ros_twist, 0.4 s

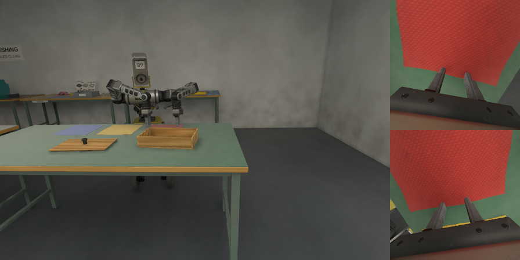R 440 77 837, 1 0 -100, 98 -18 1, 45. L 481 298 836, 0 0 -100, -98 18 0, 45. Base. Camera 2003 282 1230, -96 9 -28, 10 99 -3

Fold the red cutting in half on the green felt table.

right_twist: {linear: {x: -0.002, y: 0.000, z: -0.058}, angular: {x: 0.00, y: 0.00, z: 0.00}}
right_gripper: {position: 0.045}
left_twist: {linear: {x: -0.001, y: 0.000, z: -0.059}, angular: {x: 0.00, y: 0.00, z: 0.00}}
left_gripper: {position: 0.045}
cmd_vel: {linear: {x: 0.000, y: 0.000}, angular: {z: 0.000}}
